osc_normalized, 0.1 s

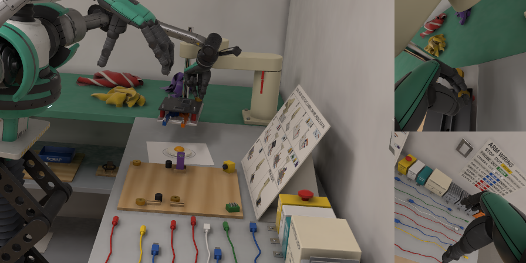R 393 -473 455, 0 0 -100, 100 0 0, 96, tips 15 -12 123, 21 106 124, 4 106 125, -13 107 122, -28 104 102. L 472 557 138, 1 0 -100, 45 -89 1, 8, tips 18 -36 123, 23 -57 123, 7 -62 124, -9 -40 60, -20 -39 54. Base. Camera 566 -1638 713, -4 95 -31, 99 7 8

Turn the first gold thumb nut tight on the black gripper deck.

[0.000, 0.000, 0.000, 0.000, 0.000, 0.000, -1.00, 0.000, 0.000, 0.000, 0.000, 0.000, 0.000, 0.000, 0.000, 0.000, 0.000, 0.000, 0.000, 0.000, 0.000, 0.000, 0.002, -0.001, 0.000, -0.003, -0.002, -0.266, 0.99, -0.002, 0.014, 0.007, 0.000, 0.000, 0.000, 0.000, 0.000, 0.000, -0.006, 0.001, -0.009, 0.000, 0.000, 0.000, 0.000, 0.000, 0.000]
